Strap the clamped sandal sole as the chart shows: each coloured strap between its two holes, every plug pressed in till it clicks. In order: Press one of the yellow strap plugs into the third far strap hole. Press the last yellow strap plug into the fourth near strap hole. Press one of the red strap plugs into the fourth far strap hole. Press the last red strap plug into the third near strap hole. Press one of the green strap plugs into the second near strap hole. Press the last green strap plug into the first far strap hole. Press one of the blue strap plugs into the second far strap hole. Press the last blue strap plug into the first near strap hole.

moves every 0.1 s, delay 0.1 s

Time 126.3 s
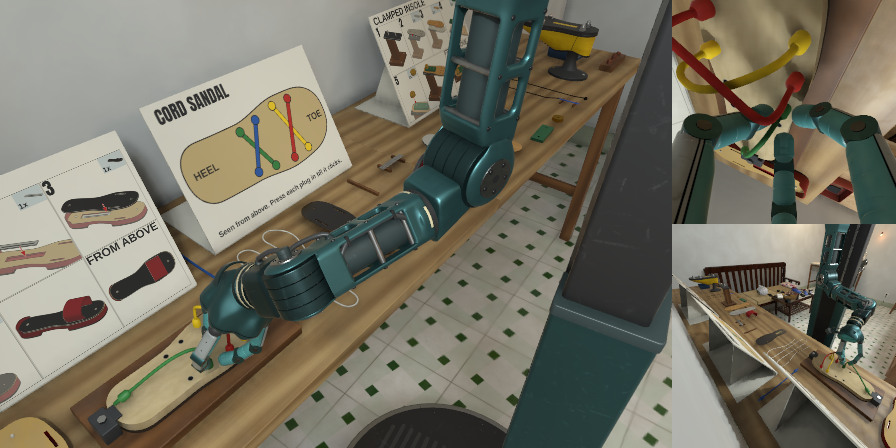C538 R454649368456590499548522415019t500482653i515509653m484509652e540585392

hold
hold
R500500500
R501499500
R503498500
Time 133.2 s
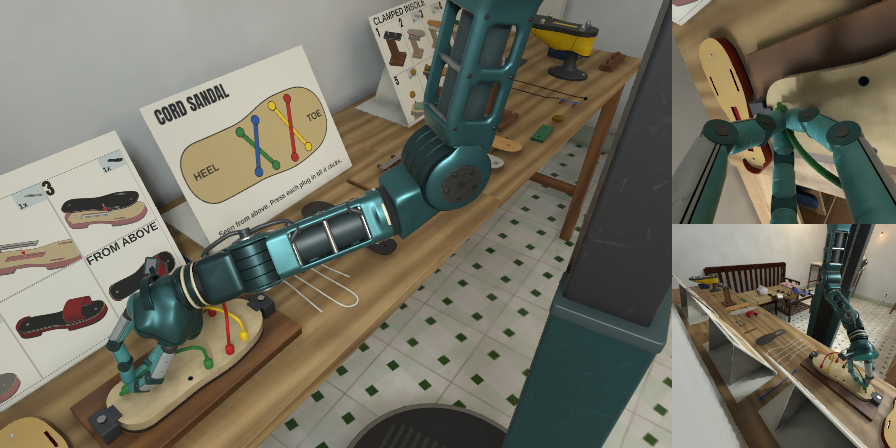C538 R429647359451584476587549493000t500494652i507504654m491505654e532585390

R501493504506503488500
R502492506507504483500
R501492507509505480500
R501494509509506478500
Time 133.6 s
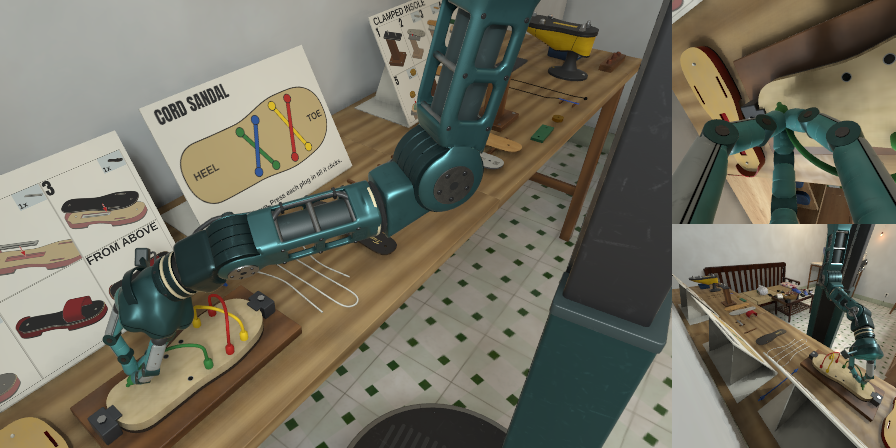C538 R430645361469594486595530492000t500494652i507504654m492505654e525584387

R500496510509507477500
R500497512509507477500
R500498512509506477500
R500500513508506476500
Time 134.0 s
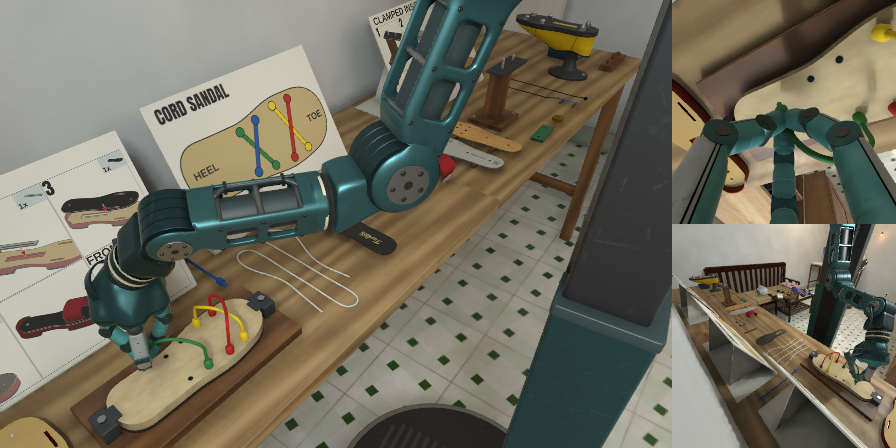C538 R431643366497600499599503485000t500494652i507504654m492505654e513580383

R500501514507506477500
R501501513505505482500
R502501511503504488500
R502501507502502494500
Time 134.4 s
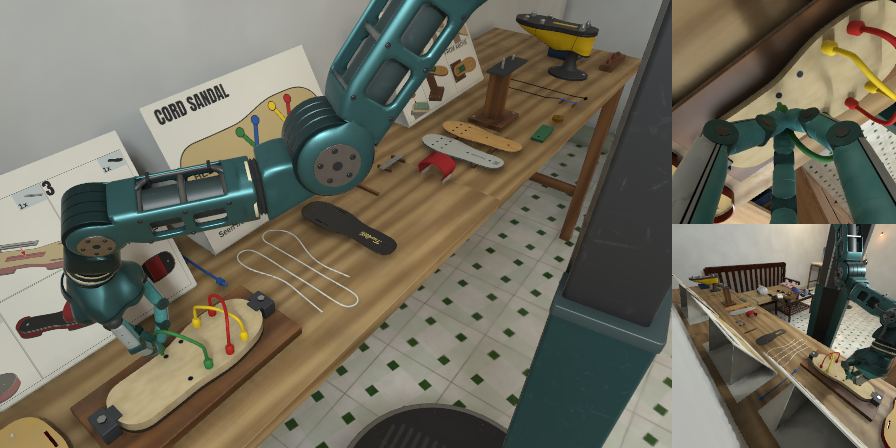C538 R432644371530595508593473476000t500494652i507504654m492505654e494571380

hold
hold
hold
hold
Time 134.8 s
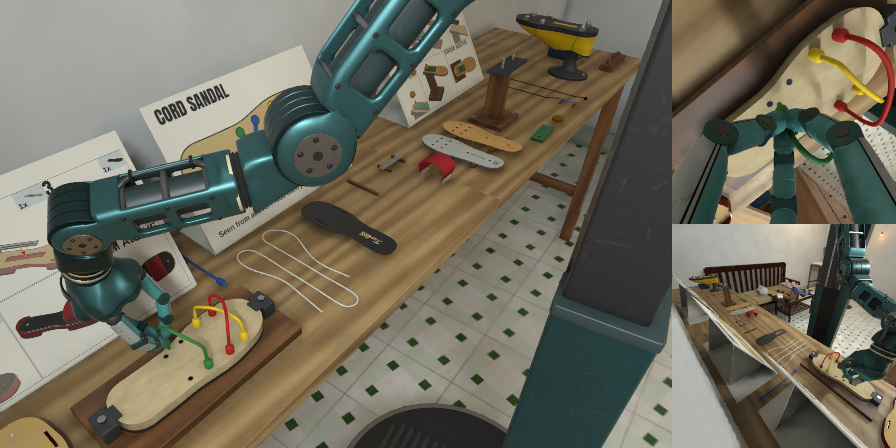C538 R433644373535593509591468474000t500494652i507504654m492505654e491568380

R498502500497500502500
R498503500494500504500
R499502500494500504500
R499501500495500503500
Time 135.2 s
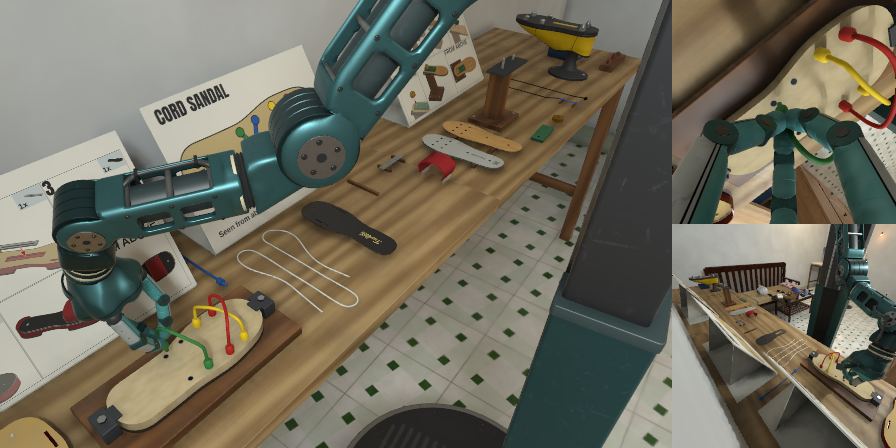C538 R432645373532595504592470476000t500494652i507504654m492505654e494571381

R499502500
R499503500
R500504499
R501504498
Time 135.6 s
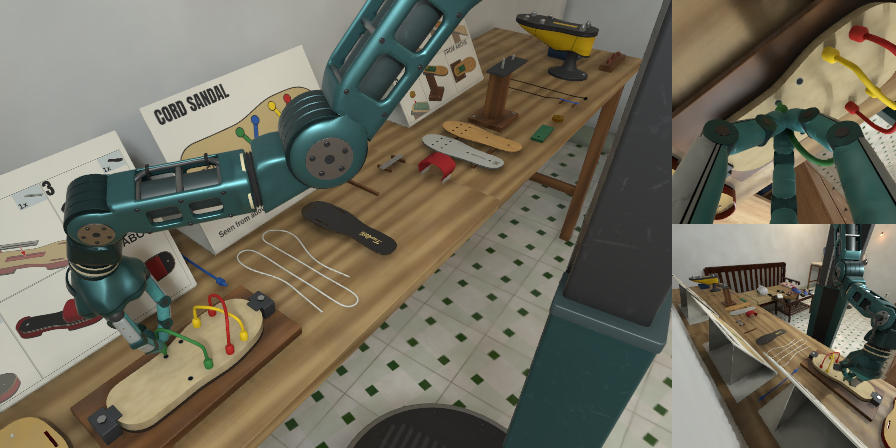C538 R432646373530595501593471477000t500494652i507504654m492505654e494571382

R501504498
R501504500
R501505501
R501507502
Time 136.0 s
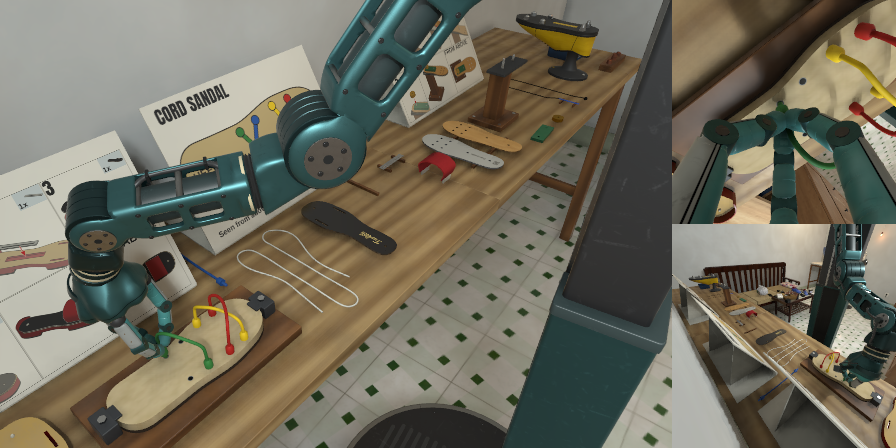C538 R432647372530595501593471477000t500494652i507504654m492505654e494571382

R501509502t500507496i487492492m513492492
R501511502t500504498i490495494m509495494
R502512502
R502513501
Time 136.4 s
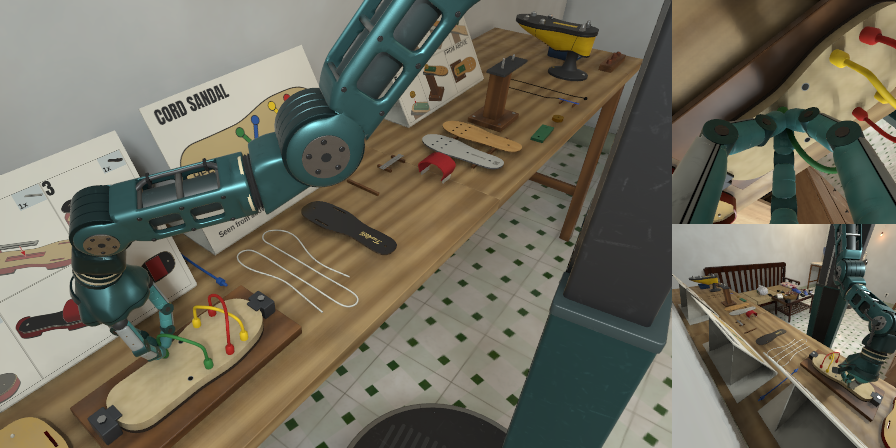C538 R432650373530596501593471477000t500494651i507504653m492505653e493570382

hold
R502509500i490494495
hold
hold
R502502500
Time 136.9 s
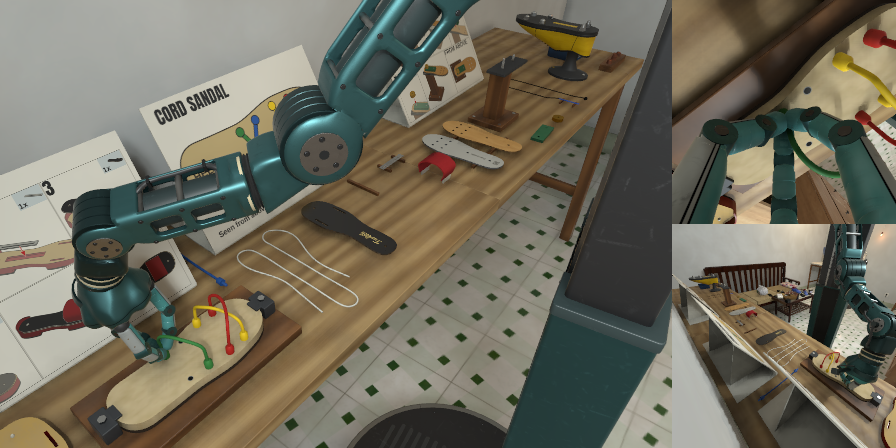C538 R432650373529596501593472477000t500494651i508505653m492505653e492570382

R502496500
R501496500
hold
Rt500500499i494496496m506497497
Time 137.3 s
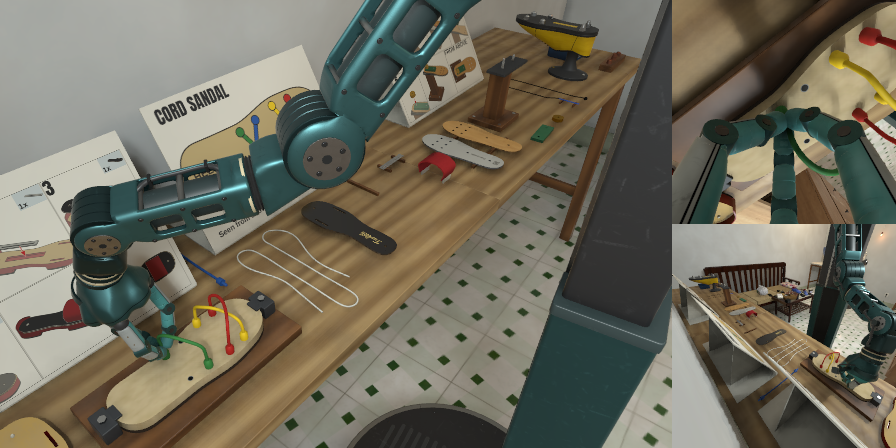C538 R432649373530595501593471476000t500494651i508505654m492505653e494571382

R501498501t500493501i502501498m498501499
Rt500488501i507504499m493504499
Ri507504499m493504499
Ri507504500m494504500
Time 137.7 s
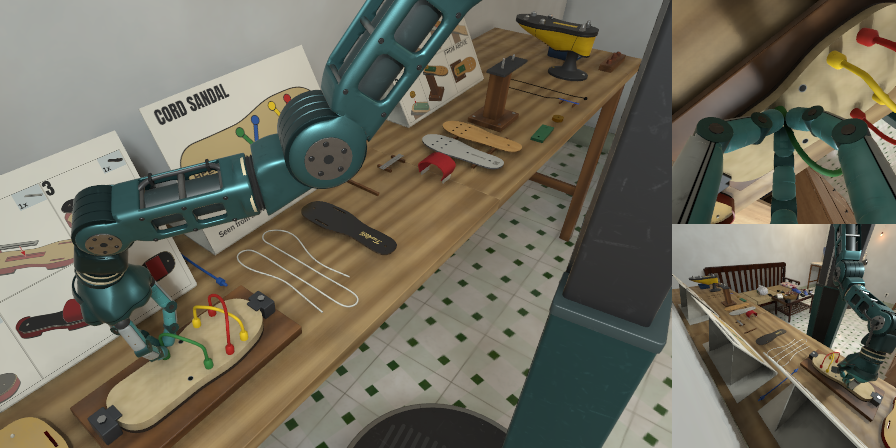C538 R433649373530595501593471476011t500486652i511507652m488507652e494571382

Ri503502500m497502500
hold
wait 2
R500499499
hold
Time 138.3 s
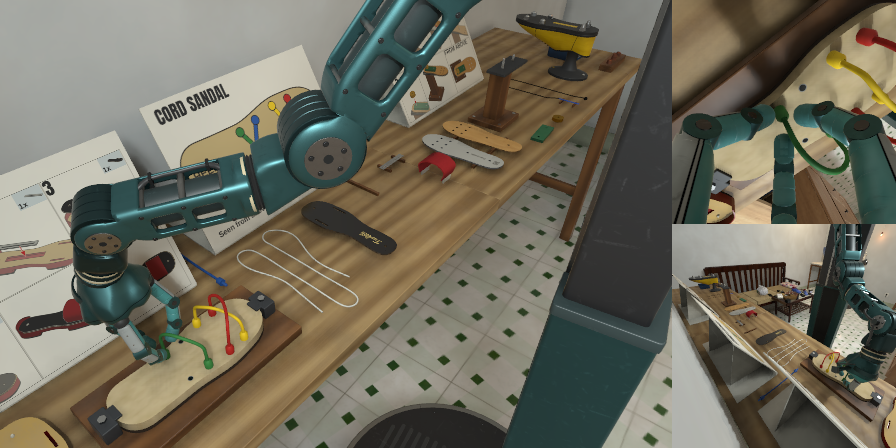C538 R433649373530595501593471476020t500482652i516509652m484509652e494571382

R501499498
R502498496
R502496495
R501488496
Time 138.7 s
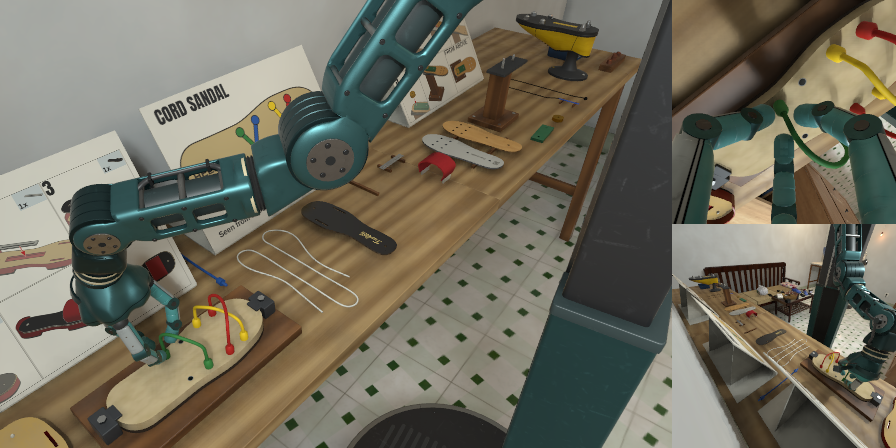C538 R433647372530595501593471476020t500482652i516509652m484509652e495571382

R501479499500501500500i499499500m501499500
R502472501502506503500t500503499i496498498m503498499
R502470503504512506500t500501500i499500500m501500500
R504477506505519508500t500503499i497498499m502499499
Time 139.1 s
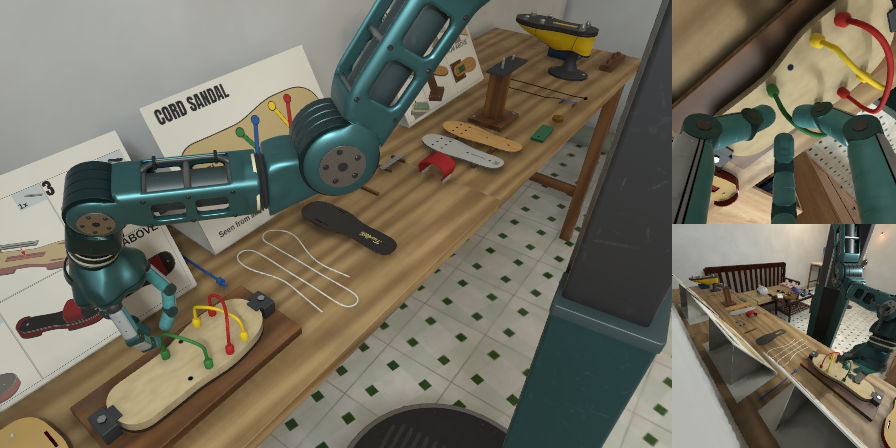C538 R433636372525597501592477467016t500484652i514508651m485508652e499574382

R506486509506524510500t500499501i501501501m499500501
R507493511507526512500
R507495511506527512500
R507497511505527512500
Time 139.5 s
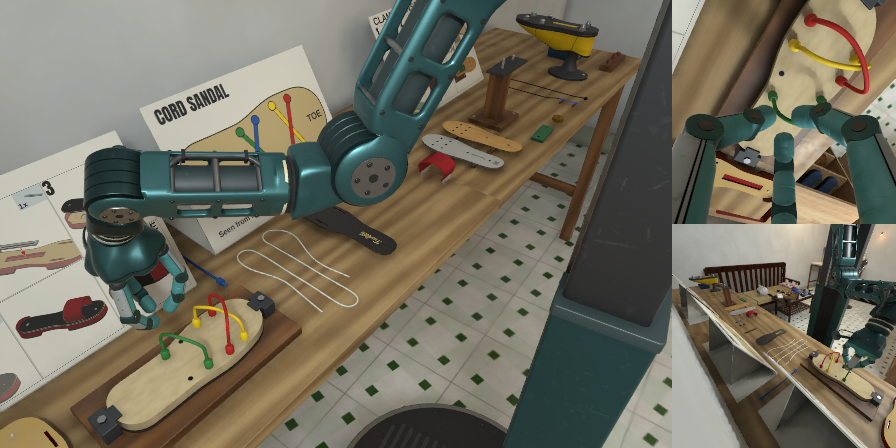C538 R435632376510599502578494438018t500483653i514508652m485509652e505577382

R507498510504527512500
R507500510503527511500
R506500510501527511500
R505500509500527512500
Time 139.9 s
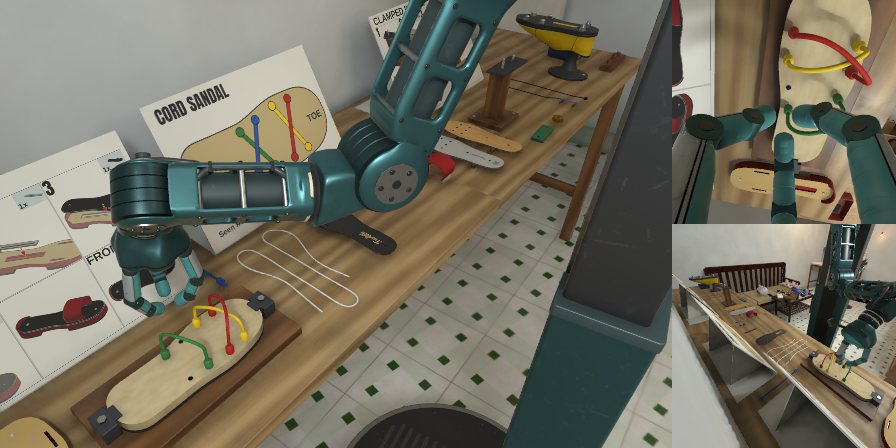C538 R438631381492599507541509409018t500483653i515509652m485509652e512580382

R506501509500527512500
R506501509499527512500
R506501509498526513500
R506501509497526513500
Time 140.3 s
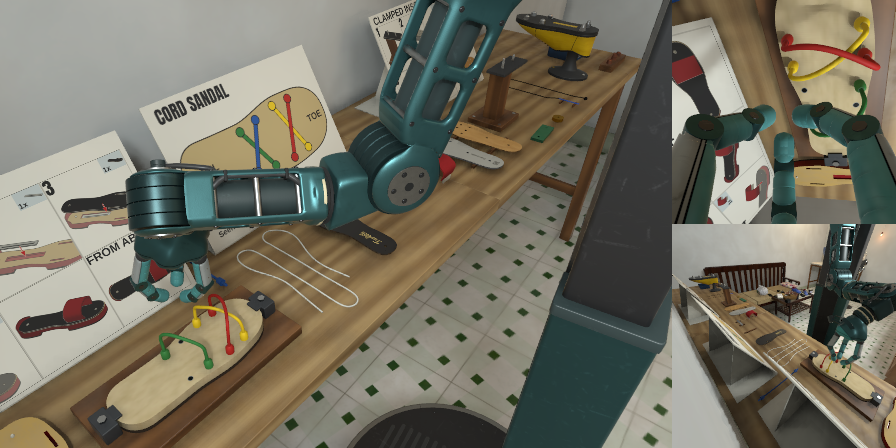C538 R440631384478597511504512401018t500483653i515509652m485509652e515581383

R505501508496526513500
R505502508495526514500
R505502508494525514500
R505501509492525515500
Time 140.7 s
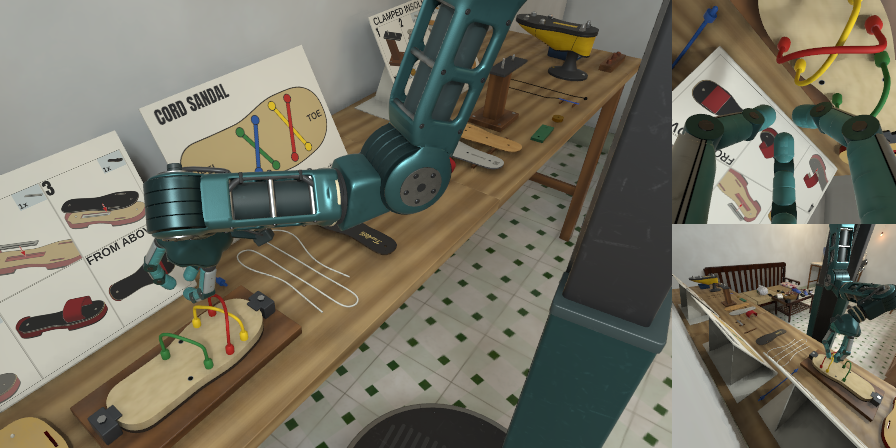C538 R442632388463592516464502407018t500483653i515509652m485509652e519582384

R505502508492524515500
R505502508491523515500
R505502508490523515500
R505502508489524514500
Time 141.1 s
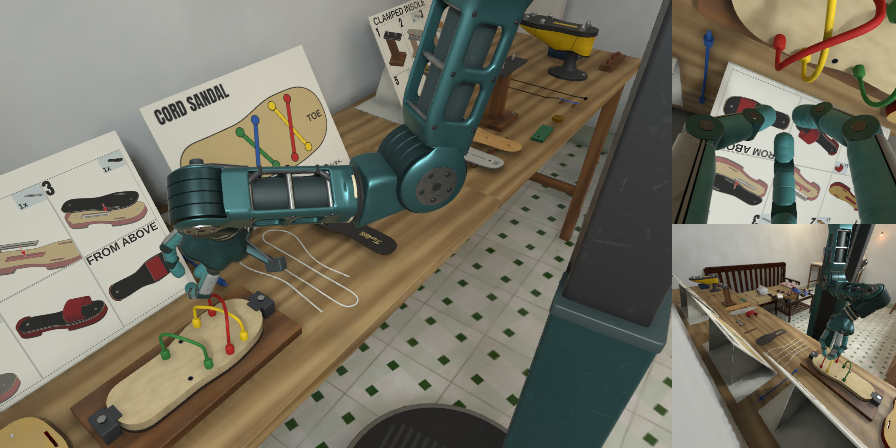C538 R444633392448583521433476430018t500483653i515509652m485509652e525584387

R505503508488525513500
R504502509488524511500
R504502509487524510500
R504502509486524509500
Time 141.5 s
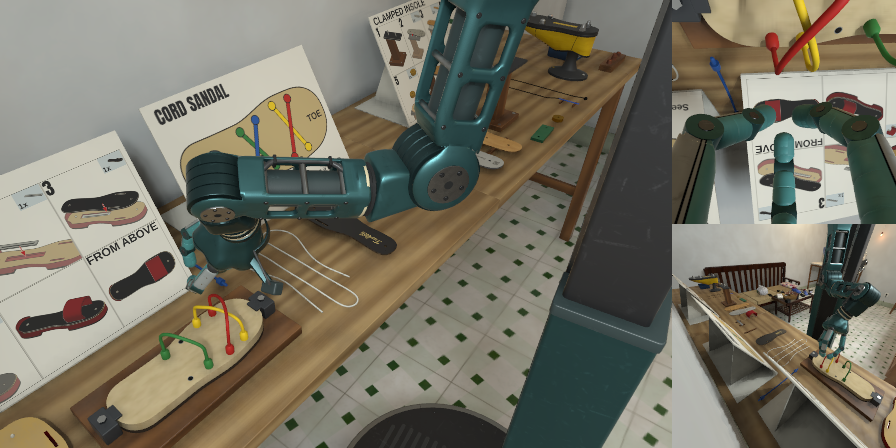C538 R446633396443578526420455460018t500483653i515509652m485509652e528584389

R504502509486525509500
R504502509486525509500
R504502509486524509500
R504503509486523510500
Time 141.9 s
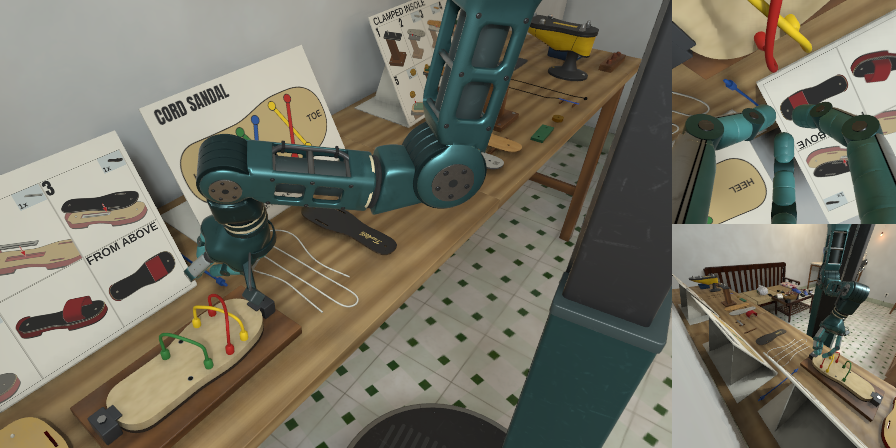C538 R448634400443576531421439502018t500483653i515509652m485509652e531585391

R504503510486523511500
R504503510485524511500
R504504510485523511500
R503504510486523512500
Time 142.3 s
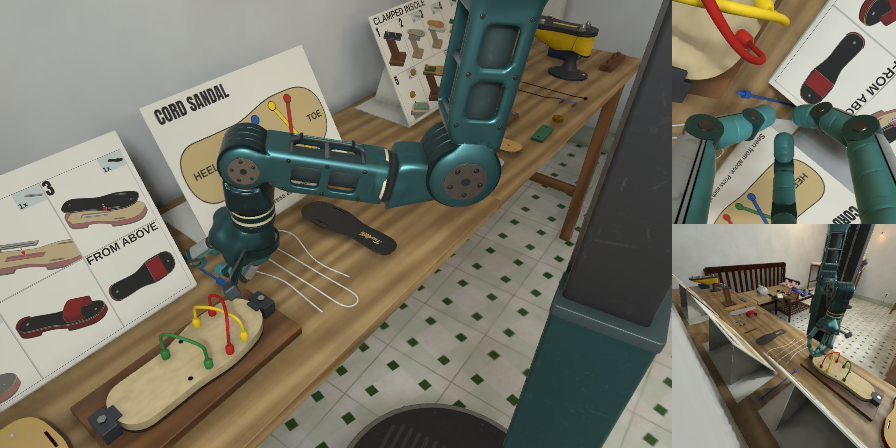C538 R449636404443574535439433543018t500483653i515509652m485509652e536585392

R504504510486523512500
R504505510485522512500
R503506511485522512500
R502507512485523511500
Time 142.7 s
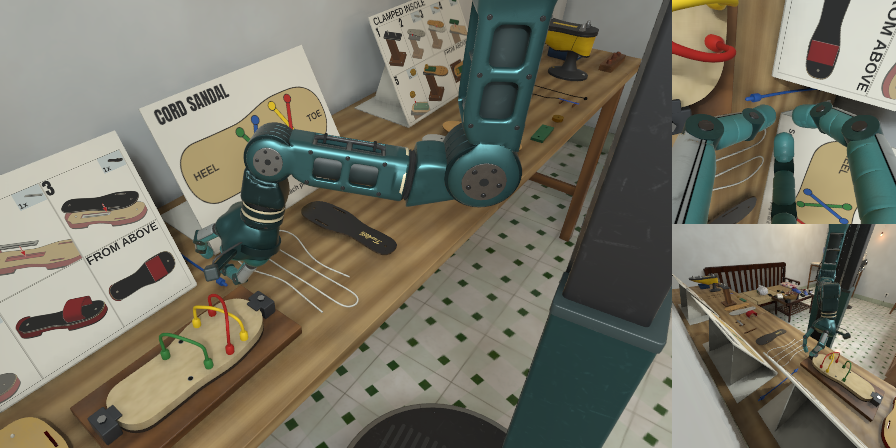C538 R451638409443572539472438574018t500483653i515509652m485509652e543585392

R502508512485522511500
R501511512485522511500
R498513511485521511500
R494519511489517508500
